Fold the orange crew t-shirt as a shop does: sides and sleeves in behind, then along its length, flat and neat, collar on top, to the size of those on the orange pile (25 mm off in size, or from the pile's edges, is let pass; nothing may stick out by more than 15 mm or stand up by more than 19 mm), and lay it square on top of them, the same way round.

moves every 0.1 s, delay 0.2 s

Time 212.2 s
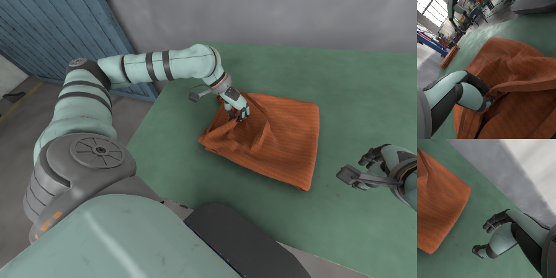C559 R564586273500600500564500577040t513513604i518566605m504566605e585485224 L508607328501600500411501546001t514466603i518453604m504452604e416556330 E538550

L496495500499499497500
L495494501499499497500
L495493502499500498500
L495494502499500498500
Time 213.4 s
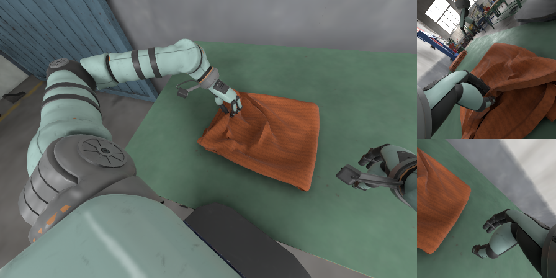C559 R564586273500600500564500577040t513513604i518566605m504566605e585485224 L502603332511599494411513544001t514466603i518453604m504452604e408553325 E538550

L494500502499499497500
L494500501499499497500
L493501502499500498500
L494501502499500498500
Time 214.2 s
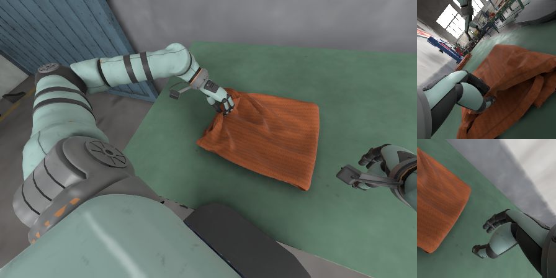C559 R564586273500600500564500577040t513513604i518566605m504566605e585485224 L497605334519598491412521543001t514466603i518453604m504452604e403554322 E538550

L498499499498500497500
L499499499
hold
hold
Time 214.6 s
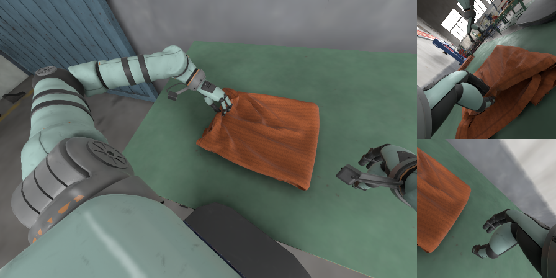C559 R564586273500600500564500577040t513513604i518566605m504566605e585485224 L496605335523597489413526542001t514466603i518453604m504452604e402555321 E538550

hold
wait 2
L500499499501500502500
L500500499502500503500
L500502499502500503500
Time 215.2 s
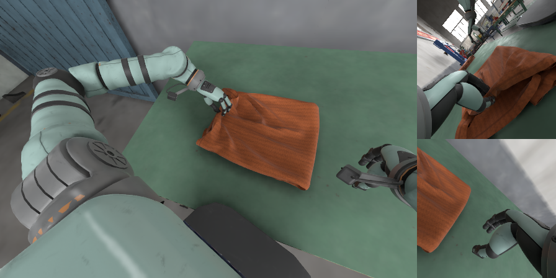C559 R564586273500600500564500577040t513513604i518566605m504566605e586485224 L496605335522597489413524542001t514466603i518453604m504452604e403554321 E538550

L499503499502500503500
L499502499502500503500
L499501499502500504500
L499500498502500504500
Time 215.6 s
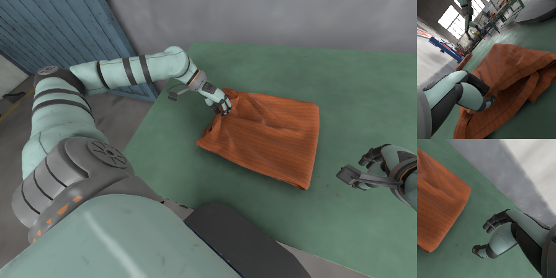C559 R564586273500600500564500577040t513513604i518566605m504566605e585485224 L496607335518598492412520543001t514466603i518453604m504452604e403554322 E538550

L500498498502500504500
L500498499503500505500t500495499i499505499m500501500
L499498499503500505500t499503501i499498500m500497501
L499498499502500505500t499508502i500494501m500495502
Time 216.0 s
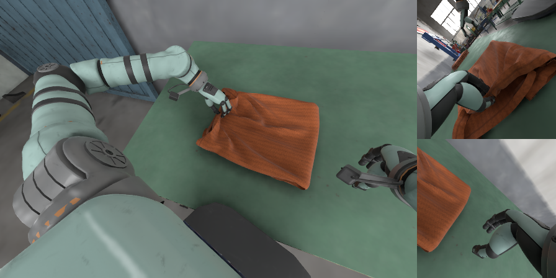C559 R564586273500600500564500577040t513513604i518566605m504566605e585485224 L495607335512599494411513543001t514466603i518453604m504452604e405552323 E538550

L500498499502500505500m500496501
L500498499503500505500t499509501i500492501m500494501
L499498499503500505500t500503500i500497500m500498500
L499498499502500505500t500506500i500495500m500494500
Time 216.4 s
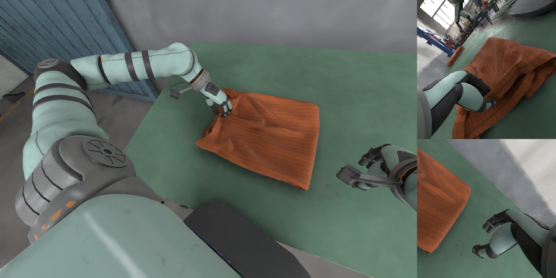C559 R564586273500600500564500577040t513513604i518566605m504566605e585485224 L495607335504600498410505543012t513472604i518448605m504448605e406551324 E538550

L499498499502500505500t500501500i500499500m500499500
L499498500503500505500t500506500i500494500m500494500
L498499500502500504500t500505500
L498498500501500503500
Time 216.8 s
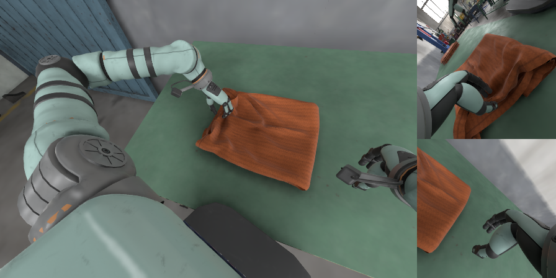C559 R564586273500600500564500577040t513513604i518566605m504566605e585485224 L494607335497600502410496543021t513477605i518444606m504444605e408550325 E538550

L497498500
L495499500
L493499501501500500500
L492499502
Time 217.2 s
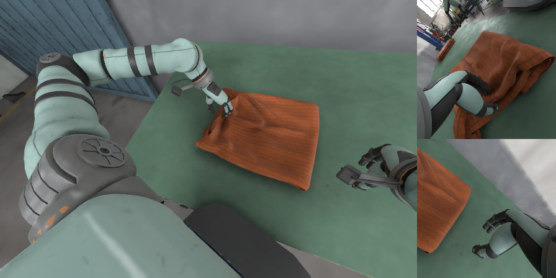C559 R564586273500600500564500577040t513513604i518566605m504566605e585485224 L493607336493600503410492543030t513482604i518439605m504439605e407549325 E538550

L492499502
L491499502500500501500
L491499503
L491498503501500501500
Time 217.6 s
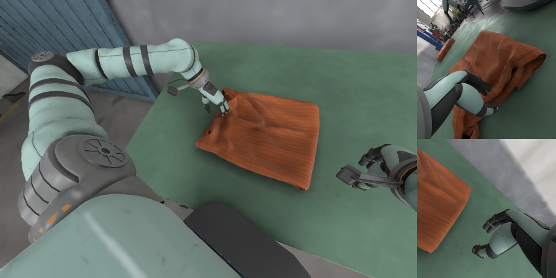C559 R564586273500600500564500577040t513513604i518566605m504566605e585485224 L489608338493600504410492543030t513482604i518439605m504439605e405547324 E538550

L491499503
L491499502
L492499502
L492499503
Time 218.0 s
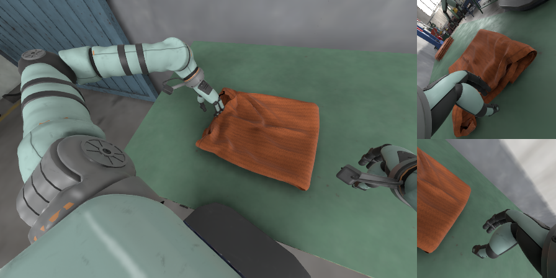C559 R564586273500600500564500577040t513513604i518566605m504566605e585485224 L485608339492600504410490543030t513482604i518439605m504439605e404545322 E538550

L493499502500500501500
L495498501
L496498502t500501500i500499500m500499500
L498495502
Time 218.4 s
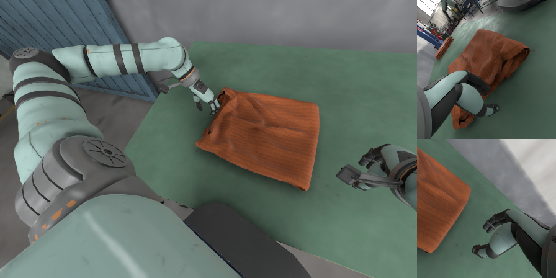C559 R564586273500600500564500577040t513513604i518566605m504566605e586485224 L482608341491599504410490543030t513482604i518439605m504439605e403543321 E538550

L499491502500500499500t500502500i500498500m500498500
L499485502t500502500
L499482503500500499500t500502500i500498500m500498500
L500480504499500498500t500503500i500498500m500498500
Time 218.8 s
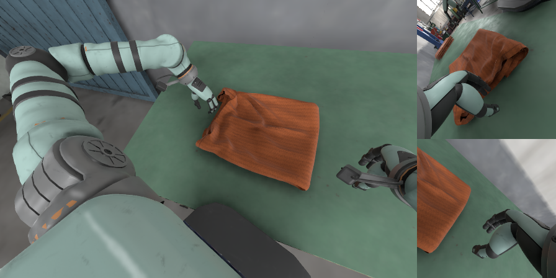C559 R564586273500600500564500577040t513513604i518566605m504566605e586485224 L481605342492600504410491543033t513483604i518438605m504438606e402541321 E538550

L500480503
L500485502499500499500t500503500i500498500m500498500
L500489501499500498500
hold
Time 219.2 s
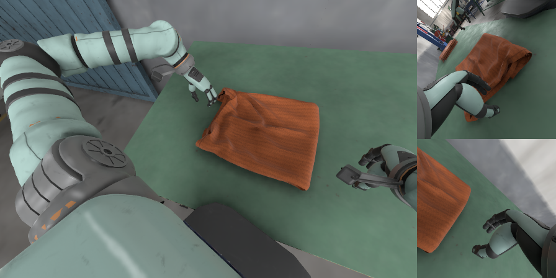C559 R564586273500600500564500577040t513513604i518566605m504566605e586485224 L481598344494600503410493543037t512486604i518436606m504436606e402538320 E538550

hold
L500498499
hold
B500500499
B497500491
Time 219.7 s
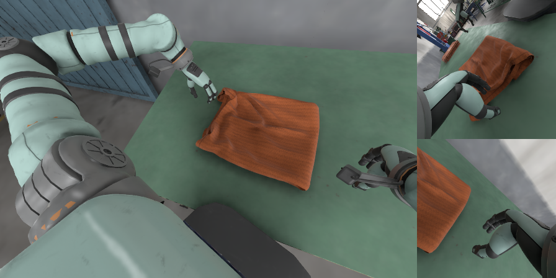C559 R564586273500600500564500577040t513513604i518566605m504566605e586485224 L481596345495600502410495543040t512487604i518435605m503435606e402537320 E538550

B491500477
B485499461
B481499447
B478500438
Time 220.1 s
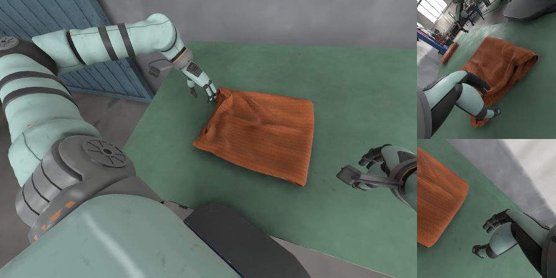C560 R564586272500600500564500577040t513513604i518566605m504566605e586485225 L481596344495600502410495543040t512487604i518435605m503435606e400537318 E538550

B476500433
B476500434
B477500438
B480499447
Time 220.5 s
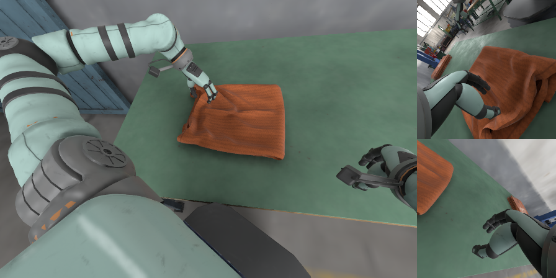C559 R564586273500600500564500577040t513513604i518566605m504566605e585485224 L481596345495600502410495543040t512487604i518435605m503435606e402537320 E538550

B485499459
B492500475
hold
hold
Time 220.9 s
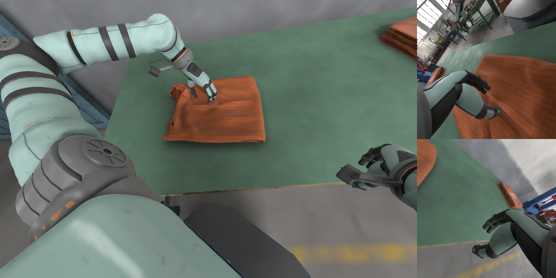C559 R564586273500600500564500577040t513513604i518566605m504566605e586485225 L481596345495600503410495543040t512487604i518435605m503435606e402538322 E538550

hold
hold
hold
hold
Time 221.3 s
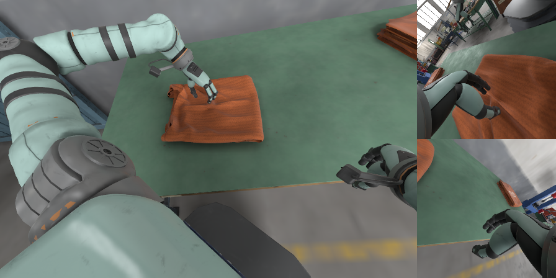C560 R564586273500600500564500577040t513513604i518566605m504566605e585485223 L481596345495600502410495543040t512487604i518435605m503435606e402537320 E538550

hold
hold
Re504504500
Re515512499
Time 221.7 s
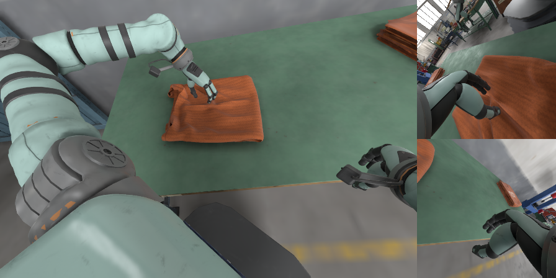C559 R564586273500600500564500577040t513513604i518566605m504566605e586485224 L481596345495600502410495543040t512487604i518435605m503435606e402537320 E538550

Re524519497
Rt500501500m500499500e526522497 Lt500499500i500501500m500501500
R500499499t500502500i500499500e520519499 L501498499500499500500t501496500i500503500m500502500
R499499501500499500500t500508500i500496500m500498500e511512501 L501498500500498500500t501491499i500505499m500503499
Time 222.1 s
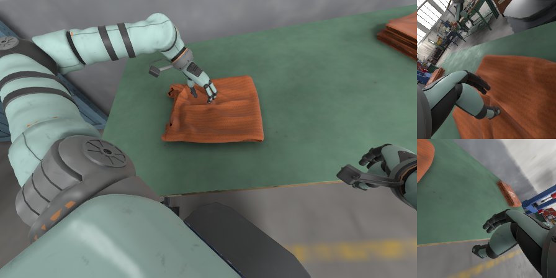C559 R564586273500600500564500577040t513513604i518566605m504566605e594492222 L481596345495600502410495543040t512487604i518435605m503435606e402537320 E538550

R497499503t500502500i500498500m500497500e505508503 L501499500500497500500t500499500i500501500m500501500
R495500505500499500500t500505500i500497500e500505507 L503499501500497499500
R494500508501498500500t501512498i500492499m500495499e497502509 L505498503500497499500
R493500510t500499500i500499500m500499500 L507498504500497500500
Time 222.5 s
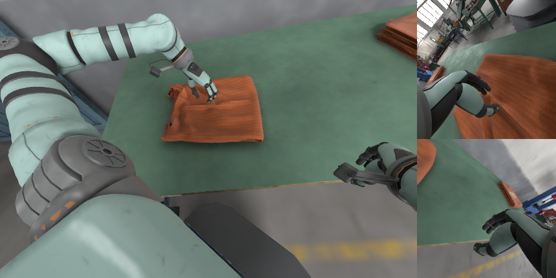C559 R563587275500600500562500578032t513518604i518563605m504563605e596495224 L482596346496600502408496539035t513484604i518437605m504436605e402538320 E538550

R492501512500499500500 L508498505500497500500
R491501514500499501500 L509498505500497499500
R490501515 L510498506500497499500
R489501516500498500500 L511498507501496500500
